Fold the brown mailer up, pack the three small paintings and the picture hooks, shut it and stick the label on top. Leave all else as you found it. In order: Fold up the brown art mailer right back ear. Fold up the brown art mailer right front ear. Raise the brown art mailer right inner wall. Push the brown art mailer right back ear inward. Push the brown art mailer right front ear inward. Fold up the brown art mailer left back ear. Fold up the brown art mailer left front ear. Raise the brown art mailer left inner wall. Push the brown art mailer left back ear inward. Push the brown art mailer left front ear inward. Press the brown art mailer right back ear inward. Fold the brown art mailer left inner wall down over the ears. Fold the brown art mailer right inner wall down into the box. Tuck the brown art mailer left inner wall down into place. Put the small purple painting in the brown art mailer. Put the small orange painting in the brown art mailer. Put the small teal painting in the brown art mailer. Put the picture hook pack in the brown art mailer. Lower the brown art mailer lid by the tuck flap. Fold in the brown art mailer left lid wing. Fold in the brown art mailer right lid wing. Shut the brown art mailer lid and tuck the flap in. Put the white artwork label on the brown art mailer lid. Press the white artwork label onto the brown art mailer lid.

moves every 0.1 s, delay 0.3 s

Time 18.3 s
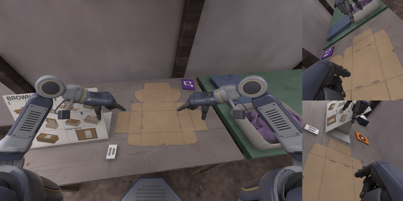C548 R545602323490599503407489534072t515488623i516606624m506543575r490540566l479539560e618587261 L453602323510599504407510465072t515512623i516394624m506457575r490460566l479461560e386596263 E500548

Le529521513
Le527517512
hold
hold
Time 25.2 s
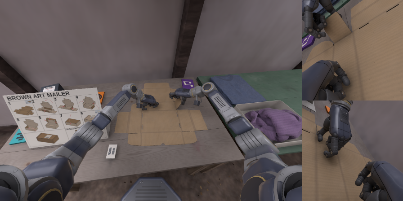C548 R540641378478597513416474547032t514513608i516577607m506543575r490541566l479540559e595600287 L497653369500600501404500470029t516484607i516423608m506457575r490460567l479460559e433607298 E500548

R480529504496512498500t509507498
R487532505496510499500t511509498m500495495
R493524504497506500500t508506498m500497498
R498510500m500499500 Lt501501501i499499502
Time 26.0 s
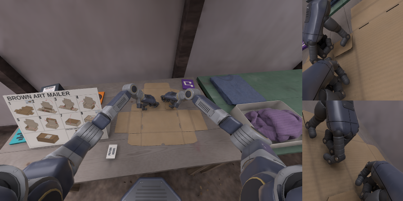C548 R528651379490599510428486567025t518520605i516578607m506543574r490540566l479540559e591599291 L497653369500600501404500471030t517484607i516421608m506457575r490460567l479460559e433607298 E500548

R523469499500494500500
R528469499499493499500t497497501
R528471500499493499500 Lt499500500
R525475500499493499500t497499500
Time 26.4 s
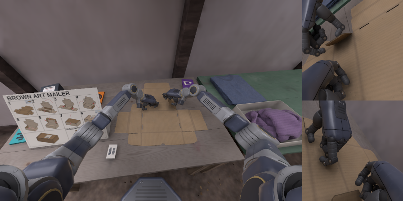C548 R532643378488599510424484563027t519519606i516578607m506544575r490540566l479540559e595596290 L497653369501600501404501471030t517484607i516421608m506457575r490460567l479460559e433607298 E500548

R521478499499493500500 Li500501501
R512487499500496500500t499500500
hold
hold
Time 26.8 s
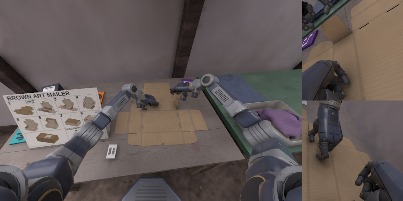C548 R542632378488599508418486556029t517517607i516578607m506544575r490540566l479540559e599591290 L497653369500600501404501470030t517484607i516421608m506457575r490460567l479460559e433607298 E500548

R499500500
R500500498 L499508497i500502501
R502500489500499500500 L499502497t499499500
R505500476e513504482 L500495496
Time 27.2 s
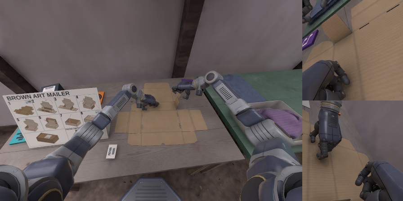C548 R546628378488599508416486553029t516517607i516578607m506544575r490540566l479540559e600589290 L497653369500600501405501470030t516484607i516422608m506457575r490460567l479460559e433607298 E500548

R510499462500498500500e519507470 L500487491i500502500
R512498450500498500500e521511461 L500480483i500500499
R512499445500497500500e518513456 L499484467
R512499445499497500500e514513455 L500493453
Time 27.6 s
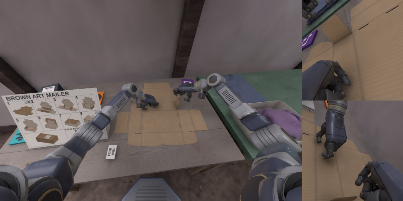C548 R547629370488599507416486552029t516517607i516578607m506544575r490540566l479540559e603590285 L497652367500600500404500471028t516483607i516423609m506457575r490460567l479460559e433607296 E500548

R512501446499497500500e510512455 L501499446
R512506448499496499500e507511455 L501501444
R514516454499493499500e502511460 L501500444e494522463
R515527460499490499500 L501501445e498521461
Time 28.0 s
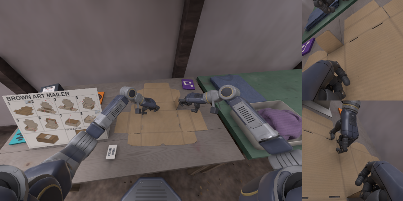C548 R553628347488599507414486548029t516517607i516578607m506544575r490540566l479540559e611596267 L497647353500600501404500471028t515483607i516423608m506457575r490460567l479460559e428612289 E500548

R514536466498489498500 L501505450e504520460
R511539472498490498500 L501510458e509517460
R506537482499493499500 L500515474
R500533492 L499518489
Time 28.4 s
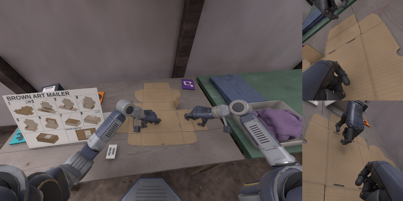C548 R559637329488599505409487538029t516517607i516578607m506544575r490540566l479540559e612601248 L498647329500600501404501471028t515483607i516423608m506457575r490460567l479460559e425623272 E500548

R498522498500499499500 L499515497
R498511499 L499510499
L500509499t501501500
hold
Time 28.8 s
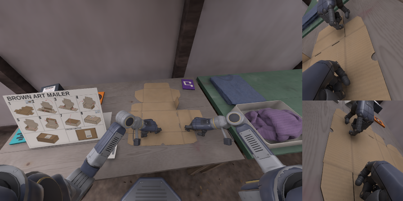C548 R561653322489599503406489531029t516517607i516578607m506544575r490540566l479540559e608607241 L498654320500600500404501471028t515483607i516423607m506457575r490460567l479460559e429629258 E500548

Li500500501
Rt501499500 Lt501502501
hold
R495501500 Lt502502501
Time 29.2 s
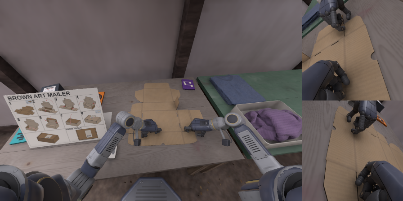C548 R561654323490599504405490531029t515517607i516578607m506544575r490540566l479540559e608607242 L499654320500600501404500470028t515482606i516423607m506457575r490460567l479460559e429629258 E500548

R491501501t501499500
R490501500t502499500 Lt502503501
R491501500
R493501499 Li500499502
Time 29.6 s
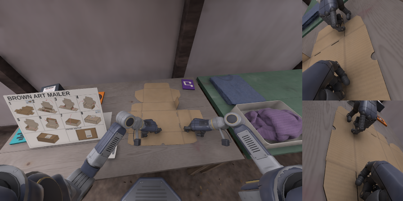C548 R560654323491599504405490530030t515516607i516578607m506544575r490540566l479540559e608607242 L499654320500600501404500470028t515483607i516423607m506457575r490460567l479460559e429629258 E500548

R493501499t502501500 L499509499
R494497499500500502500 L499509499
R494492499500500503500
R494487499501500505500t503503499 Lt502502500
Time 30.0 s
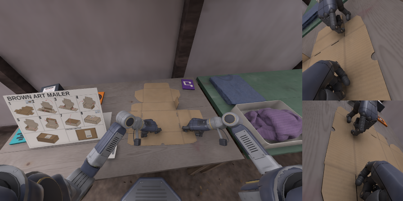C548 R558654323491600504405490531031t515515607i516578607m506544575r490540566l479540559e607608243 L498654320500600501404500471029t515484607i516424607m506457575r490460567l479460559e429629259 E500548

R492483499501500506500e501499497
R490481499502500507500t503504498e501499497 Li499497501
R487479499502500508500t503505497 Li499497502
R484480499502500508500
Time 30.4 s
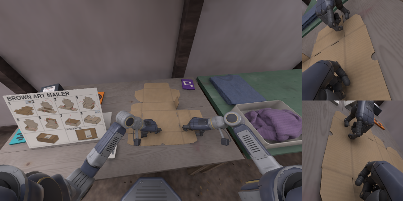C548 R558650323487599505406486530032t515514608i516578607m506544575r490540566l479540559e607608242 L498654320500600501404500471029t516484607i516424607m506457575r490460567l479460559e429629258 E500548

R483482498502500507500t502506497 Lt503502501
R490484499501500505500 Li499496502
R501489500
R516505501500501499500t501500500
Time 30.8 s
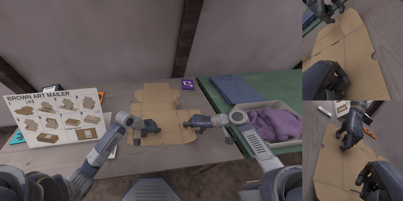C548 R555641323477597508408476529030t516516607i516578607m506544575r490540566l479540559e607608241 L498654321500600501404500471029t516484607i516424607m506457575r490460567l479460559e428629258 E500548

R524521501499501497500t499497501 Li499496502
R517530500499501497500t498496501e498502497
R505529500499502498500t498497501
R493519500 Lt503503500
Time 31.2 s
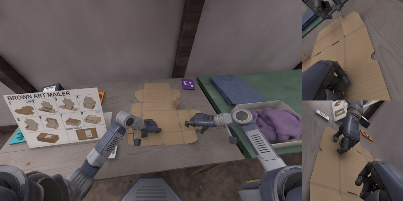C548 R558641323476597508408475530026t518520605i516578607m506544575r490540566l479540559e608608240 L499654320500600501404500471028t516483607i516423607m506457575r490460567l479460559e429629258 E500548

R485507500500502499500
R481500500500504499500
R480497500500505500500 Li499495502
R482490500501505502500
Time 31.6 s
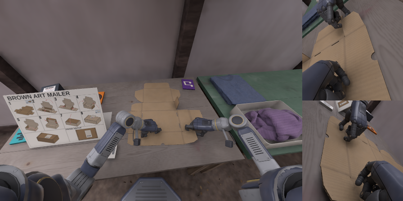C548 R560651323478597507408477532029t516517607i516578607m506544575r490540566l479540559e605610239 L498654320500600501404500471028t516483607i516423607m506457575r490460567l479460559e429629258 E500548

R484482500502505503500
R481479500502505503500e498501497
R477481501501506503500e498501498
R474489501500508501500
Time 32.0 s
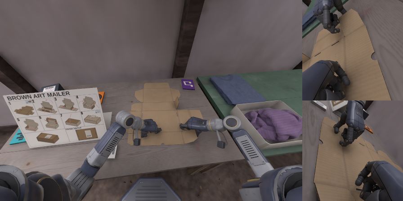C548 R551648323478597510411476538030t516516607i516578607m506544575r490540566l479540559e603612237 L499654320500600501404500471028t516483607i516423607m506457575r490460567l479460559e429629258 E500548

R472497500499509498500
R472505501497511496500
R473512501496513496500 Li498494502
R477519501497513496500t502503499
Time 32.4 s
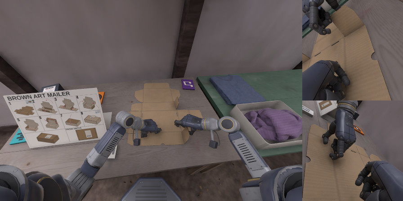C548 R541642324477596513416474547030t515516607i516578607m506544575r490540566l479540559e601614236 L498654320500600501404500471029t516483607i516423607m506457575r490460567l479460559e429629258 E500548

R483520502498511496500t502502499m500498499
R489517502498508497500
R494514501497504497500 Lt503504501
R497509500t501500500
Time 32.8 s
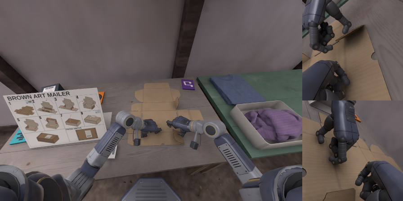C548 R532647324486598512424482563030t516517607i516578607m506544575r490540566l479540559e597617238 L499654320500600501404501471029t516483607i516422607m506457575r490460567l479460559e429629258 E500548

R500502500
R502493499501498500500
R507482499501496501500t501499501
R516472499501495501500t500499501 Li499496502
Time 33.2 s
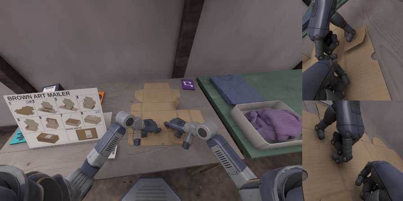C548 R530652325490599509427486567028t516518606i516578607m506543574r490540566l479540559e593620239 L499654321500600501404501471029t516483607i516422607m506457575r490460567l479460559e429629258 E500548

R523469499500494501500t499498501
R527470500500493500500t499499500
R528472500499493499500
R525474499499493499500
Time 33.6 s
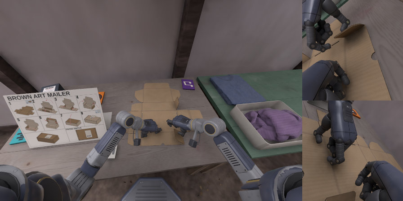C548 R534643324488599510424485563029t517517607i516578607m506543574r490540566l479540559e597618240 L499654320500600501404500471029t516483607i516422607m506457575r490460567l479460559e429629258 E500548

R520478499500493499500 Li499497502
R511487500
R503496500
hold
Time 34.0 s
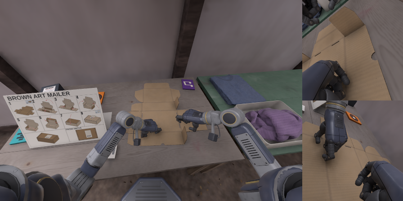C548 R546631324488599508417486554029t516516607i516578607m506543574r490540566l479540559e606610243 L499654320500600501404500471029t516484607i516422607m506457575r490460567l479460559e429629258 E500548

hold
hold
R508500507499496500500 L499503498
R518499516499492499500 L499496499
R528498526499489498500 L501488505t500501500i499499501
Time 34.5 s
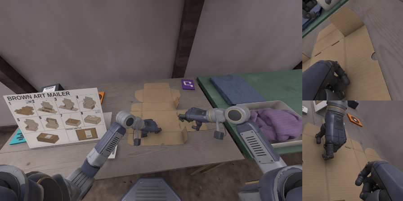C548 R547629324488599508416486552029t516516607i516578607m506543574r490540566l479540559e608608244 L499654320500600501404500471029t516484607i516422608m506457575r490460567l479460559e429629258 E500548

R534498531499486498500 L502482514t498495499i501504498m500500499r500500499
R537503530500486499500e509478533 L503486529t498491499i502509497m500500497r500500497l500500498
R537511527500487499500 L505494543t499489498i502511496
R537522523500490499500 L506502546t499501500i500499500m500500501r500500501l500501501
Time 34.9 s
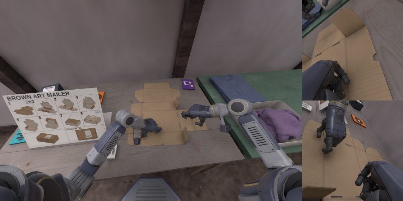C548 R555629330489599505411488544029t516516607i516578607m506543574r490540566l479540559e611603251 L499651321500600500404500471034t519487608i515419609m506457575r490460567l479460559e428628260 E500548

R536529520501492500500 L506508540r500500502l500500502
R532534516501493500500 L503514524
R526535512500494499500 L500517509
R514533506500496499500e493500515 L499515501l501500500
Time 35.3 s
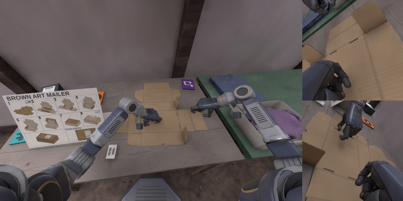C548 R571633342490599502404490526029t516516607i516578607m506543574r490540566l479540559e612596263 L501648337500600500404499471020t517477606i517429606m506457572r490460564l478461558e426620278 E500548

R504528502 L499510499
R499520500 L499509498
R499511501 Lt500501500
R499505501
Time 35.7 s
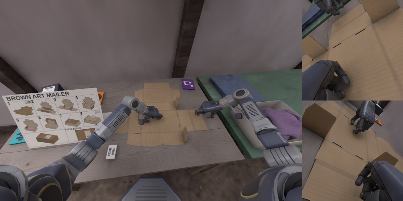C548 R582648348489599501402489517029t516516607i516578607m506543574r490540566l479540559e609596271 L502654344500600500404500471028t516483607i516423607m506457574r490460566l478460560e428619281 E500548

hold
Rt499500500 Li499500501
hold
R498502500 Lt500502501
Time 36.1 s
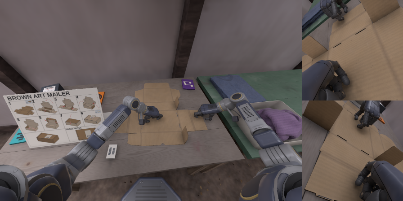C548 R582654349490599502402490517029t517516607i516578607m506543574r490540566l479540559e608598273 L502654345500600501404500471028t516483606i516423607m506457574r490460566l479461560e428619282 E500548

R494502499t499500500
R489501499
R488501499t499500500 Li499499501
R489501499
R492501499
